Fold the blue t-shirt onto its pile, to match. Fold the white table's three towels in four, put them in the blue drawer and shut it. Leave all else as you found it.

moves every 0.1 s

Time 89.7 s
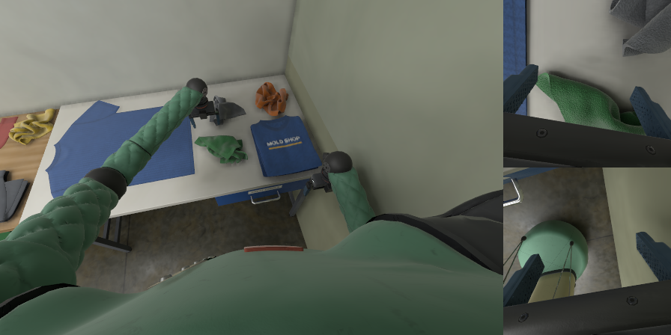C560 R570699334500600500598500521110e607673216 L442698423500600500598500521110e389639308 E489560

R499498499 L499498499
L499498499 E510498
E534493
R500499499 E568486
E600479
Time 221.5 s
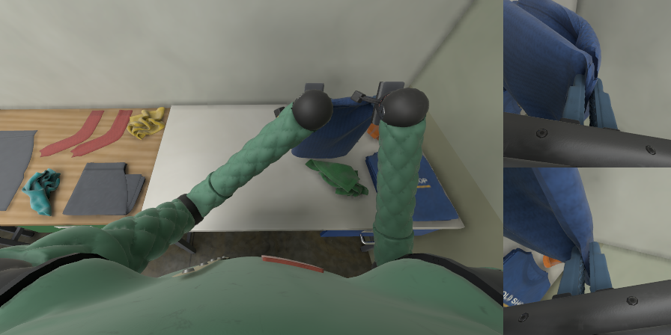C559 R598611379526556579500418558007e606675256 L548612378526556579500418558008e445665303 E500558

Re464511507
hold
hold
hold
hold
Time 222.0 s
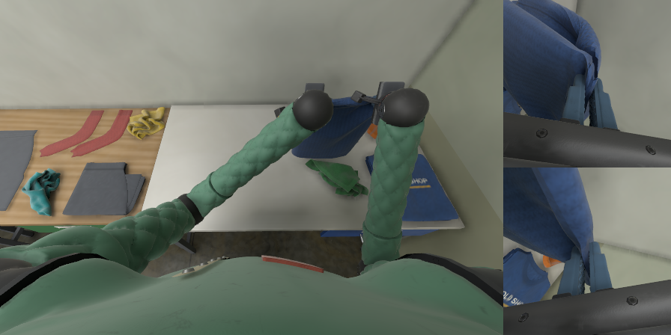C559 R598611379526556579500418558007e597678257 L548612378526556579500418558008e445665303 E500558

hold
hold
L498498499
B499497500
B498490500
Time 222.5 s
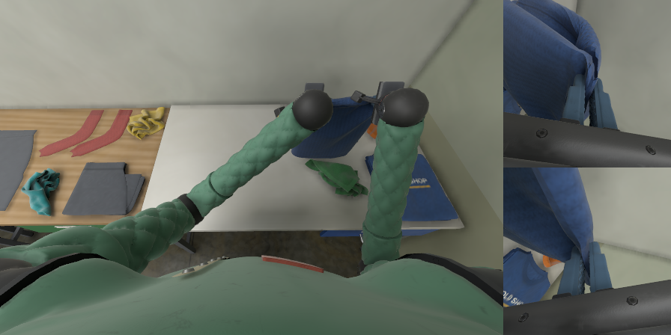C559 R598611379526556579499418558007e598678257 L548611378526556579500418558008e446665303 E500558

B496480500
B495471500
B493463500
B492457499
B491454499
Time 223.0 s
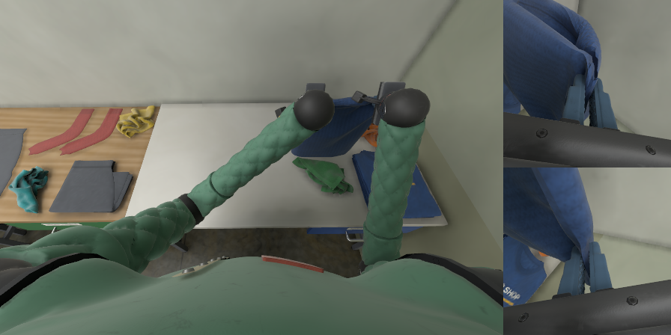C559 R599611378526556579500418558007e595678257 L548611377526556579500418558008e444665304 E500558

B490451499
B490452499
B491454499
B492457500
B492463500
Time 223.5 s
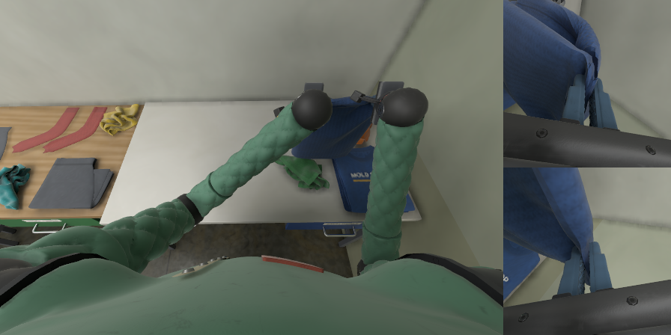C559 R597611379526556579500418558007e594678258 L547611378526556579500418558008e442665304 E500558

B494470499
B496478499
B498488500
hold
hold
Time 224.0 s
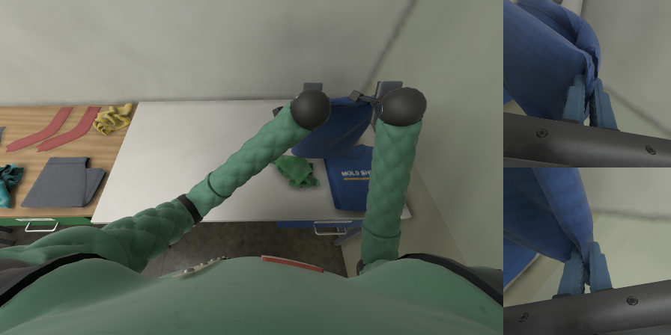C559 R597611379526556579500418558007e596678258 L546611378526556579500418558008e443665303 E500558

hold
hold
hold
R502499498 L502498498
hold
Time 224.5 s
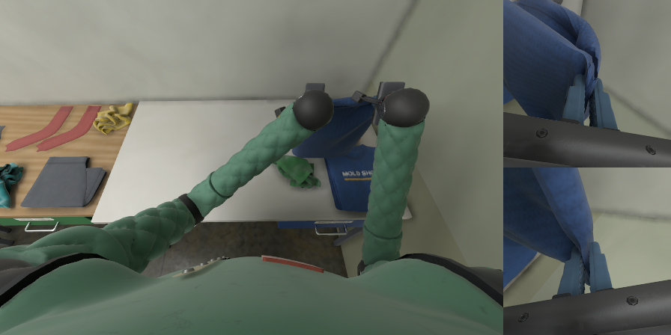C559 R598611379526556579500418558007e597678257 L548611378526556579500418558008e445665303 E500558

hold
hold
L497499499
hold
hold
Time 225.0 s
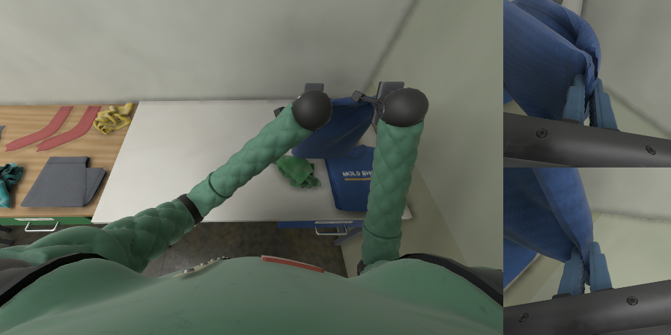C559 R598611379526556579500418558007e597678257 L548612378526556579500418558008e445665303 E500558

hold
hold
hold
hold
hold
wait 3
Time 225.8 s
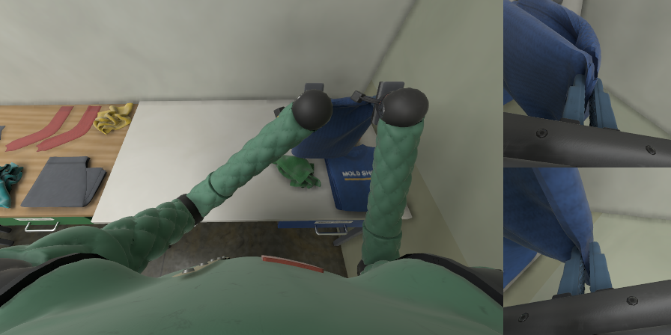C559 R598611379526556579500418558007e597678257 L547612378526556579500418558008e445665303 E500558

R504498503 L504497502
R510497507 L510497507
R519497512 L518496513
R525498515 L524497517e520489513
R527498517 L527496518e521487515
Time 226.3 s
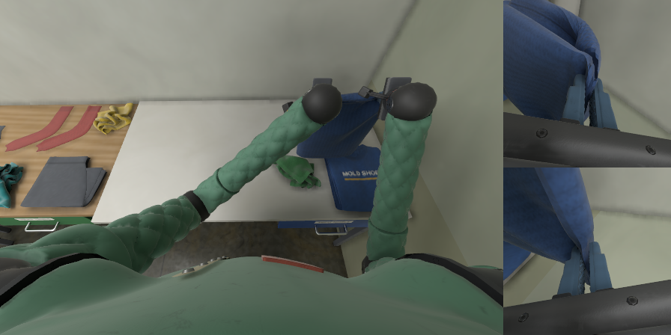C559 R605611384526556579500418558007e602676260 L555611383526556579500418558008e452662307 E500558

R526497517 L526497517e521488513
R525497516501499500500 L525497517e522489512
R525497515 L525497516501499499500e522488511
R527497515 L526497516
R528497516e510492513 L527497516
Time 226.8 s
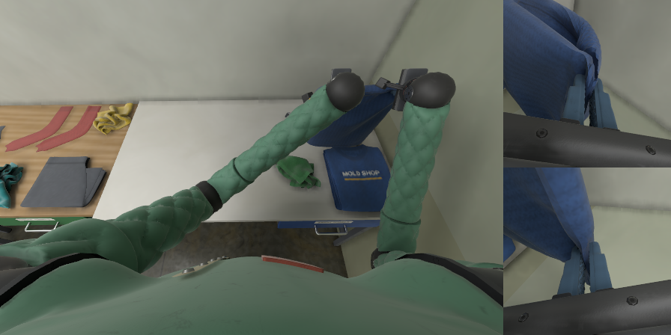C559 R620611393525555579500418557007e608672264 L569611393525555579499418557008e462656312 E500558

R527499516 L527498515
R527499516 L527499516e522486510
R528500515 L527500516e522485510
R527502514 L527502515e521485509
R527503514 L527504513
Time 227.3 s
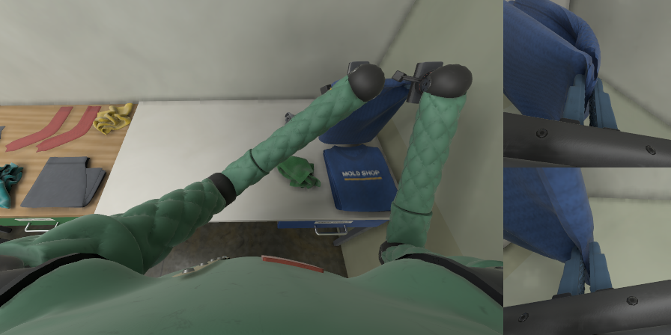C559 R634612402525556579500418557007e613669268 L584612402525556579499418557008e473650316 E500558

R527504514 L526504513e520485508
R527505514 L527505513e512478519
R525506513 L525506513e509476522
R521504510 L520505511e512482514
R515502507 L515503506
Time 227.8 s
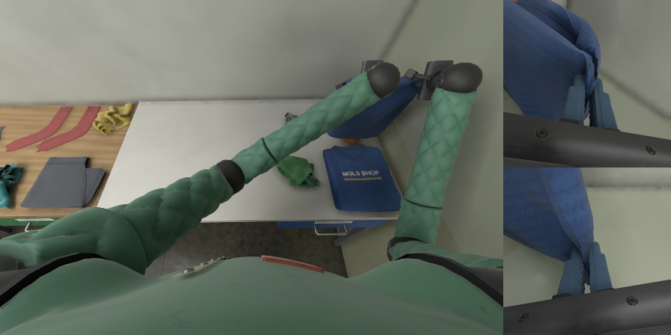C559 R648616410525556579499418557007e618666270 L597616409525555579499418557008e479641322 E500558

R507500502 L507500502
hold
R498497498
hold
hold
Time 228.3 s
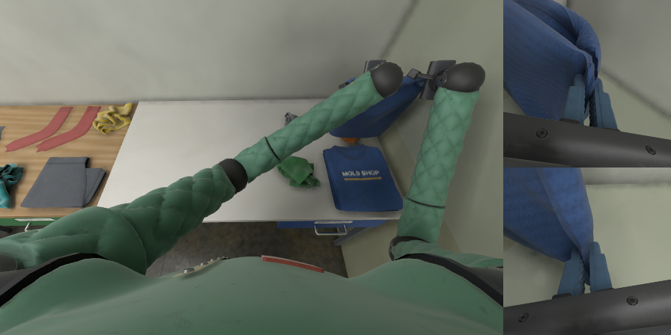C559 R650616411525555579499418557007e619665271 L599616410525555579499418557008e480641322 E500558

hold
R499499500 L499499500
L499498500
hold
R499497499
